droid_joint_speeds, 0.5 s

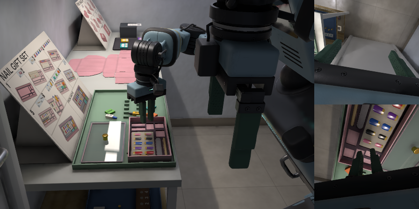R joints 141 51 -92 114 -78 94 -60, 478 -228 66, 0 1 -100, 83 56 0, 17. L joints 27 141 47 99 146 -103 42, 387 261 333, 0 0 -100, 0 100 0, 110. Torso joints 249. Base. Camera 494 582 536, -5 -88 -46, -100 5 2

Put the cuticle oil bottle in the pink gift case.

[-0.11, 0.31, -0.03, -0.35, -0.18, 0.02, -2.03, 0.84, 0.00, 0.00, 0.00, 0.01, 0.00, 0.01, 0.00, 0.00, 0.003, 0.000, 0.000, 0.000]
